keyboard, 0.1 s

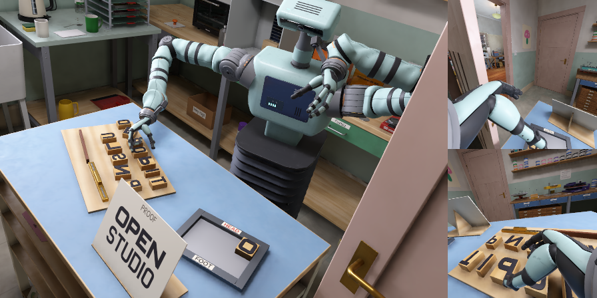R -172 712 1027, 40 60 -70, -87 0 -49, 39, tips 13 4 105, 12 75 105, 6 37 63. L 251 358 794, -69 69 -22, -22 10 97, 81, tips 13 10 103, 18 -89 104, 3 -89 105. Base. Camera 771, 8 55 83, 99 -15 0

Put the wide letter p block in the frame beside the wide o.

R> d1 f2 s3 x1
